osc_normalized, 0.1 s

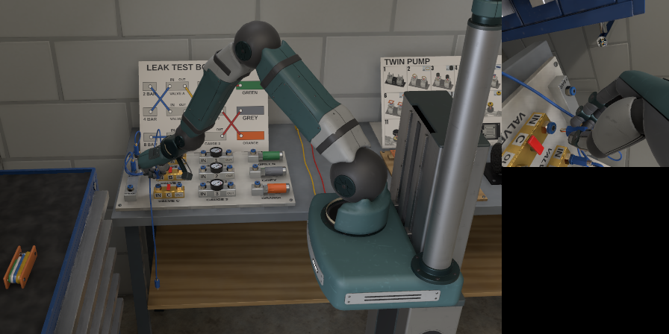R 518 -435 895, -4 -58 -81, 100 -8 0, 5, tips 15 35 124, 23 54 125, 6 57 126. Base. Camera 344 1038 1797, -5 -85 -52, -100 6 0

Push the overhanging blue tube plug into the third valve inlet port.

[-0.002, 0.007, -0.020, 0.025, -0.019, -0.027, 1.00, 0.000, 0.000, 0.000, 0.000, 0.000, 0.000, 0.000, 0.000, 0.000, 0.000, 0.000, 0.000]
